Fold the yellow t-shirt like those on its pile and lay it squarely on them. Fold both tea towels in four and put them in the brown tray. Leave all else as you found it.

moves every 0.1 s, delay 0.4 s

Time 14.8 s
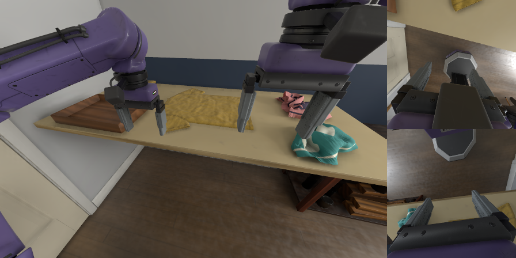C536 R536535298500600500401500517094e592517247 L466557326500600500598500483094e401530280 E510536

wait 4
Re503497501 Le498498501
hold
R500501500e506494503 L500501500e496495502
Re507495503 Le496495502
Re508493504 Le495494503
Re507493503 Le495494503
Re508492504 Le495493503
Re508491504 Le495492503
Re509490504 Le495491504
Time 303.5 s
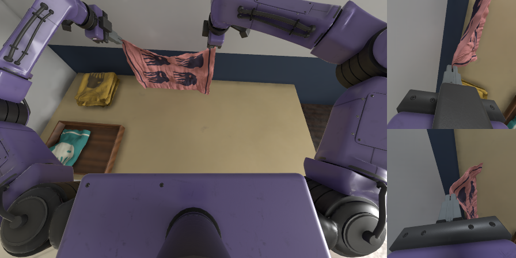C566 R519589387494583556494556417001e587542304 L421589394519582554494556417002e385565288 E500566

R498524474501500500500 L498524474
R498523470 L498523470
R497522469 L497522468500500500500
R497523468e508502498 L497522467
R497523468e507504499 L497523467
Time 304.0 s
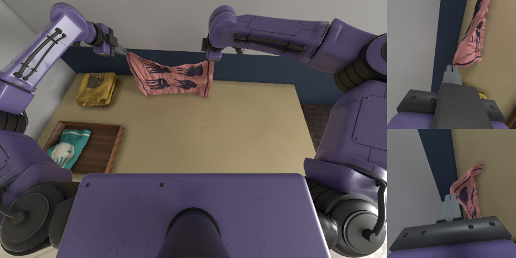C566 R518599382494581558494558419001e591545304 L421599390519581556494558419002e380568282 E500566

R498522467e507504499 L498522467
R498522466499500500500 L498521466499500500500
R498520464 L498520464
R498520463 L497520464
R498519463499500500500e502502499 L497520464499500500500
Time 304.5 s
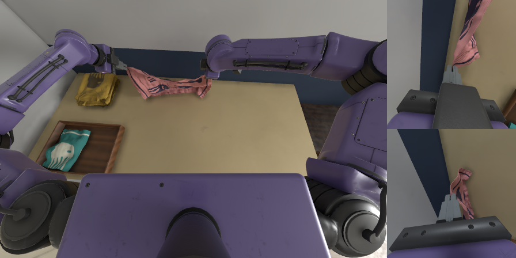C566 R517609369494581559494558419001e594546302 L420609376519580556494558419002e373570270 E500566

R498520464e500505501 L497520464
R498520465 L498520464
R498520464499500500500 L498519464499500500500
R497518464498500500500 L498519463497500500500
R497517463496500500500 L497517463496500500500
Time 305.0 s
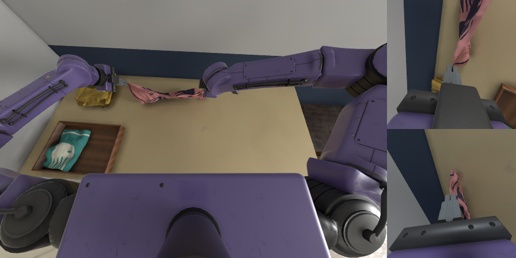C566 R516619352494581558494558418001e596547301 L419619360519581556494557418002e368571254 E500566

R497516464495500500500e495502503 L497516463496500500500
R498517464495500500500e495505504 L497516464496500500500
R498517464496500500500e494506505 L498516464496500500500
R498516464496500500500e492505506 L498516464495501500500e502490475
R497516464496500500500 L498516464495501500500
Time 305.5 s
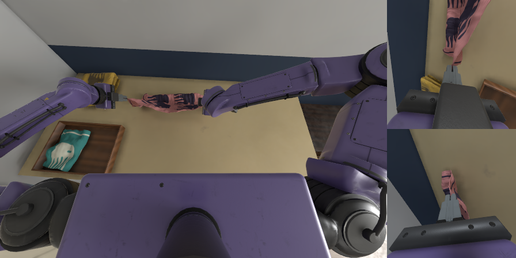C566 R515627337494583555494555417001e595547302 L418627344519583553494555417002e367569241 E500566

R497516465495500500500 L497516465495500500500
R497515469495500500500 L497515469495500501500
R498513473494500500500 L498512474494500501500
R498511477493500501500 L498511477494500501500
R498510479493499501500e497508502 L499510479493500500500
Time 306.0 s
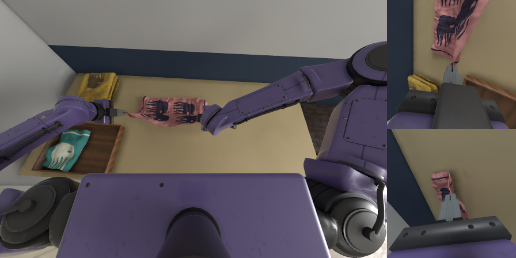C566 R514633323494586551493550414001e592549304 L417633330519586548494550414002e367567232 E500566

R499507486e499507501 L499508485
Re501505501
R500501498
hold
hold
